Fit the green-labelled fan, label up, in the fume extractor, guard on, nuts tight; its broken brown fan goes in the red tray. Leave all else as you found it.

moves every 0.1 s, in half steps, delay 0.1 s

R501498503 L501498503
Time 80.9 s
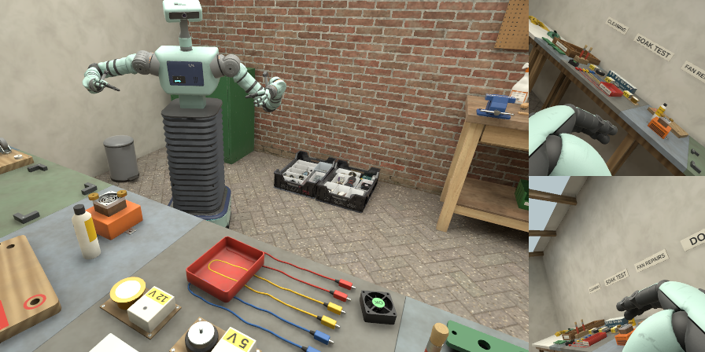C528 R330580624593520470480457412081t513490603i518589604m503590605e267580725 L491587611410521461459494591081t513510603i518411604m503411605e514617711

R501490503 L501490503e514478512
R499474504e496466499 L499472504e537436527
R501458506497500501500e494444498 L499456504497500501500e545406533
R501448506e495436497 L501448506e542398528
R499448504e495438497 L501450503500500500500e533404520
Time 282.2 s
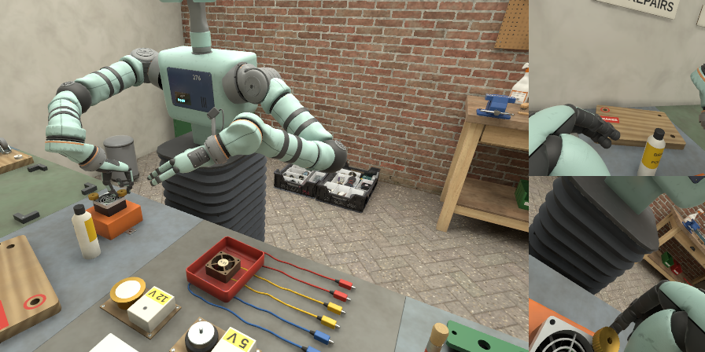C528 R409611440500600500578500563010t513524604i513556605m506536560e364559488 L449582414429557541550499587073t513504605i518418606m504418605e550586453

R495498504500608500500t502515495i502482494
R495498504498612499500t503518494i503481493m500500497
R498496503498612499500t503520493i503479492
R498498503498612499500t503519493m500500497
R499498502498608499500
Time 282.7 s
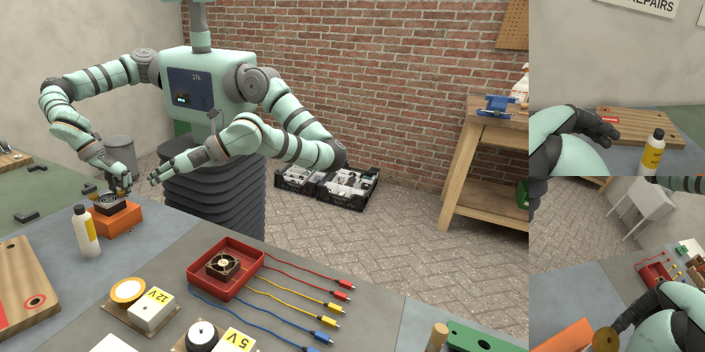C528 R408611440498600500595502468009t512525604i512555605m506536556e345558502 L449582415429557541550499587073t513504605i518418606m504418605e550586453

R501496506498602499500i504479492m500500498
R501498506499602497500e496488502
R502498504499606497500
R503496502498610499500t504520493m500501499
R503496502497612501500
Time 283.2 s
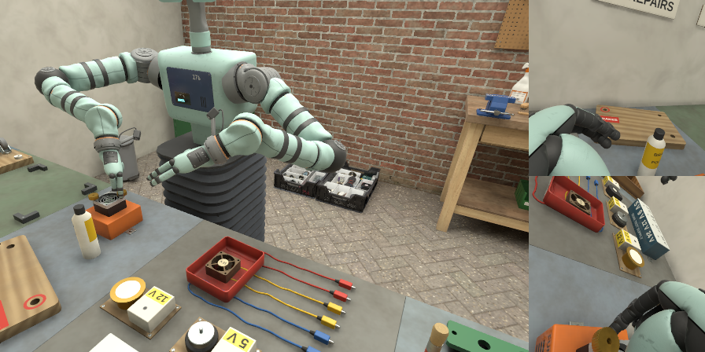C528 R408611440500600502525502403009t511524604i514554605m506536554e341552505 L449582414429557541550499587073t513504605i518418606m504418605e550586453

R503496502499612502500
R504496501499610502500t506521493i502481493
R503496499499610502500
R503496499501608503500t506518494i501484494e592452441
R503496499501572503500t503508498i501494498
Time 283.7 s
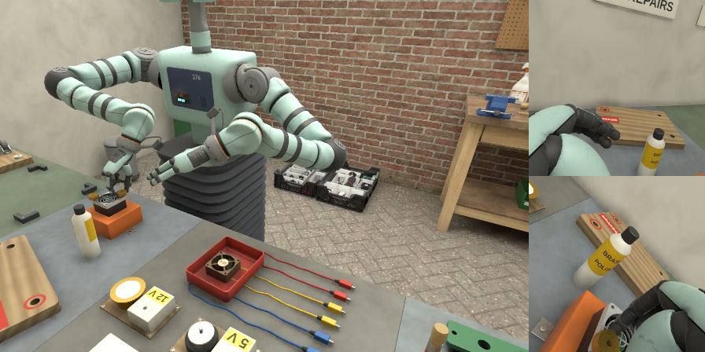C528 R408611440501600500429501430010t509523604i513553605m506537553e357550491 L449582415429558541550500587073t513504605i518418606m504418605e550586453

R501496498501524503500t501500500i501500500
R500496500502468501500t500499500i501501500
R499498502500422500500t501499500i501502500
R498498503500398500500t501499500i501502500
R497498505500390500500t500498499i500503500
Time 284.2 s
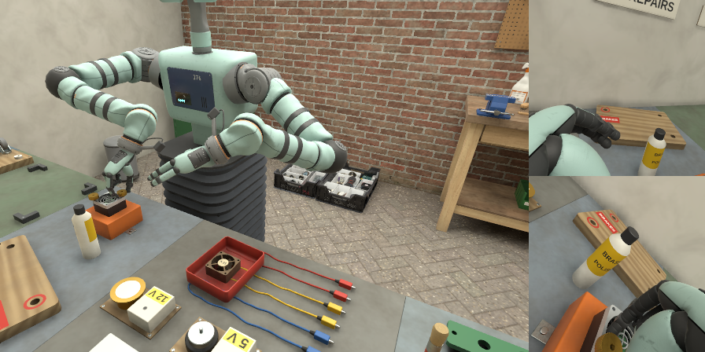C528 R409611440500600501442501419014t510520604i514556605m506537553e358549490 L449582414429557541550499587073t513504605i518418606m504418605e550586453

R498498506498388499500i500502500
R499498504498388499500
R501498503500390500500t501499500i500501500m500499504
R501498503501392498500t502499501i499502500m500500505
R499496502499394497500m499500506
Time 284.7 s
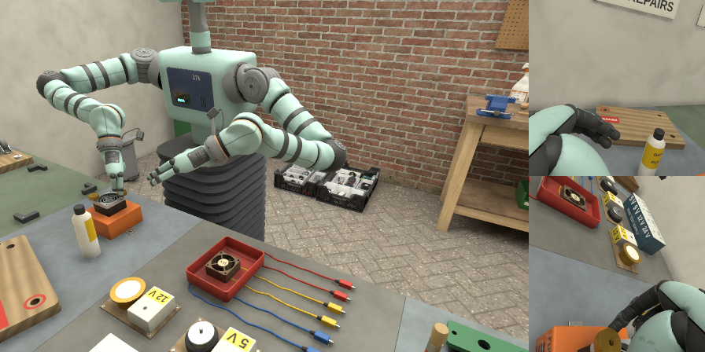C528 R408611440498600501540502408017t510518603i514558605m506537555e342555505 L449582415429557541550500587073t513504605i518418606m504418605e550586453

R498494499499398497500t502500501m499500505
R498494499499398497500m500500504
R502496501499394497500i500501500m500500502
R501496503499390497500m500500502
R501496503501388498500
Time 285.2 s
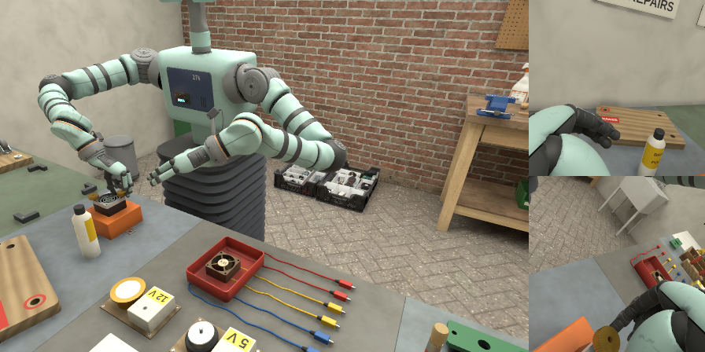C528 R408611440499600500599501483019t512518605i513560605m505537561e344557503 L449582415429557541550499587073t513504605i518418606m504418605e550586453

R502496504500388500500t501506500i500496500
R502496504500390500500i500496500
R501496503500414500500t500505500
R501496503499460502500t500502500i500501500
Rt500505498i500495499
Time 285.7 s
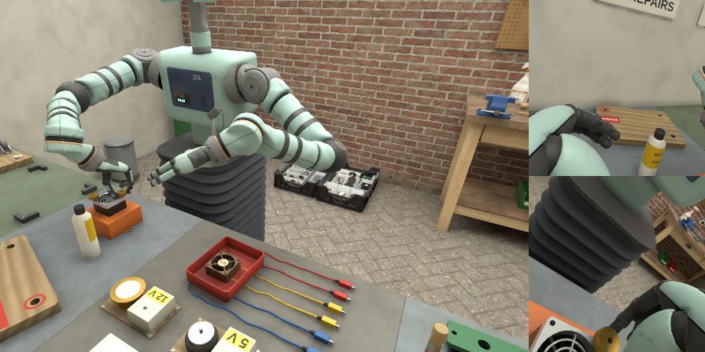C528 R409611440501600500574499567012t513523605i513558605m505537562e364559489 L450582414429557541550499587073t513504605i518418606m504418605e550586453

R497498505499498502500t501514496i502487497m500500497
Rt501512496i501488497
Ri501488497
R499496502499526502500t502514496i502485496m500500497
R498496503499570502500t502515495i502484495e443502531
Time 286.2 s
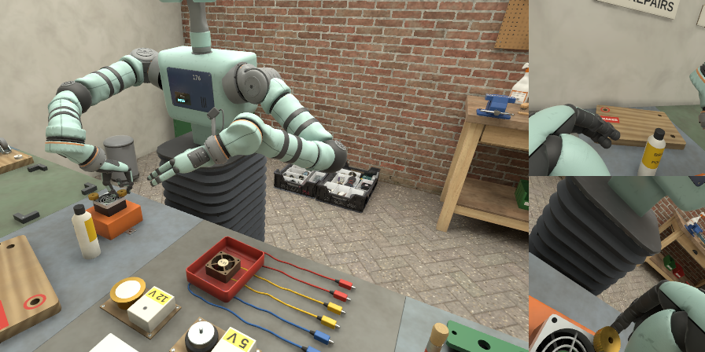C528 R409611440500600500575500566009t512525604i513556605m505537559e365559488 L449582414429557541550499587073t513504605i518418606m504418605e550586453

R497498505500600500500m500500497
R497498505500610500500t503518494i503482494m500500497
R498498503500612500500t503520493i503480493
R499498502498612499500t504521493m500500498
R501496503498608499500m500501498
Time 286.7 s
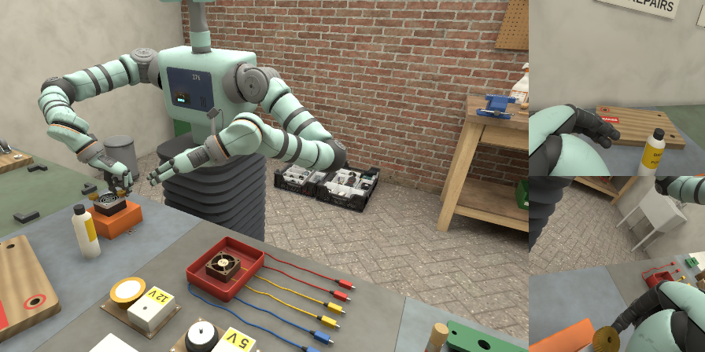C528 R408611440498600501598502478008t512525604i512556605m505537555e347558500 L449582415429557541550499587073t513504605i518418606m504418605e550586453

R499496504498600499500
R501498506498596499500
R502498504499600497500e502498497
R503496502498606499500
R502496501498608499500
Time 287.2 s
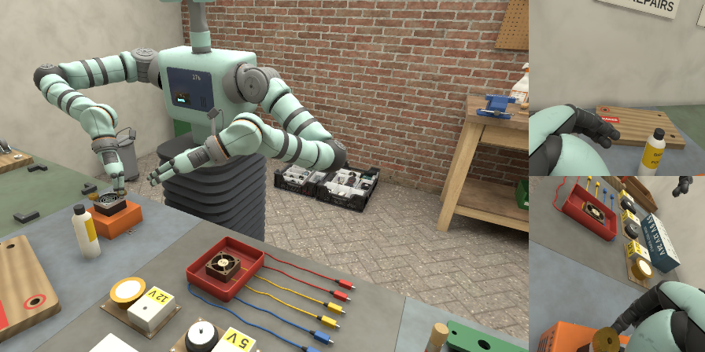C528 R408611440500600502538502408009t512525604i513555605m505538553e341550505 L449582415429557541550499587073t513504605i518418606m504418605e550586453

R503496499497610501500
R503498499499612502500
R503498499501610503500
R501496498501610503500e589462439
R501496498501600503500t504516495i502487496
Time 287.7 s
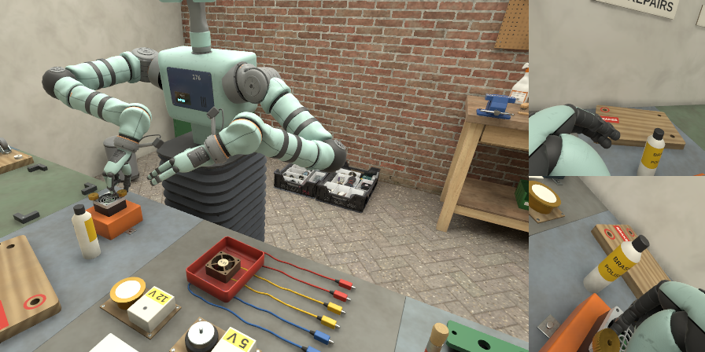C528 R408611441501600501440501420010t510524604i513554605m505538553e354550493 L449582415429558541550500587073t513504605i518418606m504418605e550586453

R501496498501560503500t502505499i501496499
R500498500501508503500t502500500i500501500
R498498499502452501500t502499500i500501500
R497498501500412500500t502499500i500502500
R498498503500394500500t502499500i500502500
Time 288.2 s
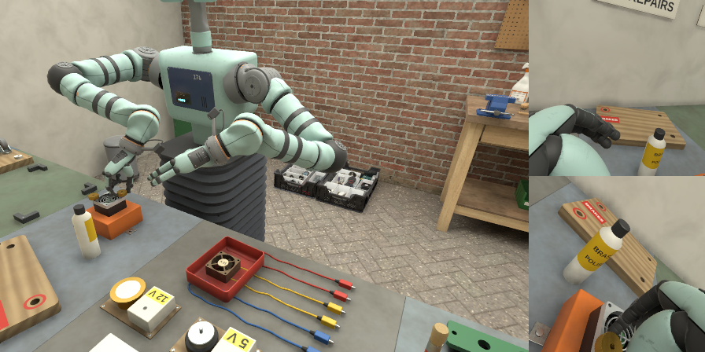C528 R409611440501600501431501427014t509521605i513556605m505538553e362546488 L449582414429557541550499587073t513504605i518418606m504418605e550586453

R497498505500390500500t501498500i500503500
R498498503500388500500i500501500
R501496503500388500500e447504551
R499498504500390500500t501498500i500501500m500499503
R498498503498392499500m500499506
